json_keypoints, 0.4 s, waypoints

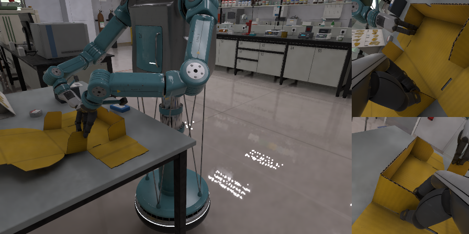R 411 -121 822, -25 0 -97, 1 100 0, 0, tips 15 39 124, 21 50 125, 5 53 125. L 494 123 870, 27 0 -96, -2 100 -1, 0, tips 15 -39 124, 20 -51 126, 3 -52 125. Base. Camera 720 873 1247, -60 -69 -41, -75 66 -1
{"right": {"points": [441.5, -121.5, 938.2, 411.1, -131.0, 822.1, 411.3, -111.0, 822.1], "thumb": [14.8, 39.5, 123.6], "index": [21.3, 50.3, 125.4], "middle": [4.6, 53.0, 125.2]}, "left": {"points": [462.1, 123.2, 985.8, 494.0, 133.2, 870.1, 494.4, 113.2, 870.3], "thumb": [14.8, -39.4, 124.0], "index": [20.3, -51.0, 125.5], "middle": [3.3, -51.7, 124.7]}, "base": [0.0, 0.0, 0.000]}

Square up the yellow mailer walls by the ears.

{"right": {"points": [440.5, -121.4, 937.5, 411.1, -131.0, 821.1, 411.3, -111.0, 821.1], "thumb": [19.3, 66.9, 110.3], "index": [18.6, 28.8, 114.5], "middle": [4.9, 43.9, 120.0]}, "left": {"points": [387.1, 128.0, 941.1, 461.5, 128.0, 846.4, 460.4, 107.8, 847.7], "thumb": [17.9, -69.4, 109.0], "index": [19.1, -29.1, 114.3], "middle": [4.3, -45.6, 121.7]}, "base": [-0.1, -0.1, 0.000]}
